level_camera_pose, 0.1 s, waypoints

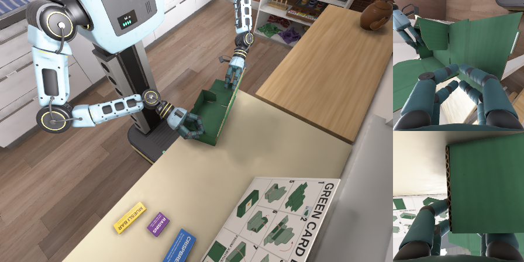R -21 639 385, 78 47 -41, 49 -6 87, 4, tips 18 -6 130, 19 14 129, -19 11 127, -19 0 127. L 125 669 656, -31 56 -77, 22 83 51, 0, tips 18 9 131, 19 -8 131, -19 -7 131, -19 9 131. Base. Camera 1443, -4 85 53, 100 5 0
R495660346578547459549494587004t500500500i500500500m500500500r500500500 L531667414469556423522583551000t500500500i500500500m500500500r500500500 B500500500

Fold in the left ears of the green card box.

R494664346577550460549495587001t501513494i500485493m500486494r500513492 L549667408466556424525583550001t500499500i500501500m500502499r500498499
